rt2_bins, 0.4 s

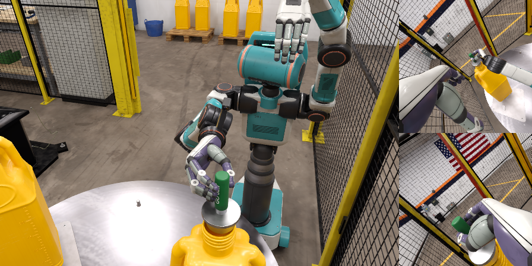R 836 -57 847, 70 69 -17, 71 -71 2, 21, tips 16 30 122, 22 66 123, 4 66 123, -13 65 119, -28 64 108. L 495 18 1014, 0 0 -100, -100 0 0, 93, tips 15 10 122, 21 -103 119, 4 -105 123, -13 -106 119, -28 -101 98. Camera 1259 20 1249, -81 -23 -55, -27 96 -1

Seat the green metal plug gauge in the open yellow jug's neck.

0 129 131 128 128 128 128 237 128 128 128 128 128 128 128 128 128 128 128 128 128 128 128 129 129 128 128 128 129 0 128 128 128 128 128 128 128 128 128 128 128 128 128 128 128
